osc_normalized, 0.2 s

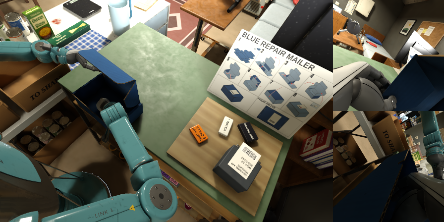R 461 -32 19, 39 2 -92, 4 100 3, 65, tips 14 6 125, 21 85 126, 4 88 125. L 535 89 131, -4 -96 -26, -100 4 0, 7, tips 16 -43 119, 21 -63 123, 4 -66 123. Base. Camera 244 -395 720, 45 23 -86, 59 -80 9

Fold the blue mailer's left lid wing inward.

[0.001, -0.001, -0.002, 0.000, 0.000, 0.000, -0.43, 0.009, 0.003, 0.003, 0.007, 0.007, -0.002, 0.000, 0.000, 0.000, 0.012, -0.043, -0.002, 0.000, 0.000, 0.000, 0.95, -0.004, 0.023, 0.014, 0.000, -0.014, 0.008, 0.000, 0.000, 0.000, 0.000, 0.000, 0.000]
